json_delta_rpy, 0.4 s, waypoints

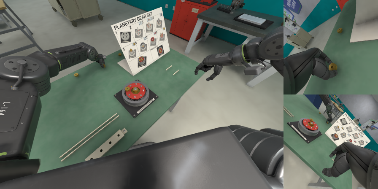R 352 -341 182, 1 0 -100, 82 58 1, 25, tips 12 13 105, 12 66 106, 5 36 62, -9 33 55, -18 33 50. L 729 139 15, 0 1 -100, -99 16 1, 10, tips 13 -24 104, 12 -57 105, 6 -37 55, -8 -34 51, -18 -33 45. Base. Head -13 57. Camera 122 -17 485, 53 -12 -84, -22 -98 0

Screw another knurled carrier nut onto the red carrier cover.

{"right": {"position": {"x": 0.1, "y": -0.2, "z": -0.3}, "thumb": {"thumb_x": 0.1, "thumb_y": 1.0, "thumb_z": 0.0}, "index": {"index_x": 0.0, "index_y": -0.8, "index_z": 0.0}, "middle": {"middle_x": -0.3, "middle_y": 0.6, "middle_z": -0.3}, "ring": {"ring_x": -0.1, "ring_y": 0.0, "ring_z": 0.0}, "little": {"little_x": 0.2, "little_y": 0.0, "little_z": 0.1}}, "left": {"position": {"x": -2.1, "y": -1.4, "z": 41.2}, "rotation": {"roll": -0.2, "pitch": 0.3, "yaw": -0.7}, "grip": 0.00, "thumb": {"thumb_x": 1.0, "thumb_y": -14.7, "thumb_z": -4.7}, "index": {"index_x": 2.4, "index_y": 15.3, "index_z": -4.5}, "middle": {"middle_x": 0.0, "middle_y": -1.0, "middle_z": -2.8}, "ring": {"ring_x": 0.0, "ring_y": -1.0, "ring_z": -3.1}, "little": {"little_x": 0.0, "little_y": -1.2, "little_z": -1.9}}, "base": {"forward": 0.0, "left": 0.1, "turn_left": 0.0}, "head": {"pan": 0.2, "tilt": -0.1}}
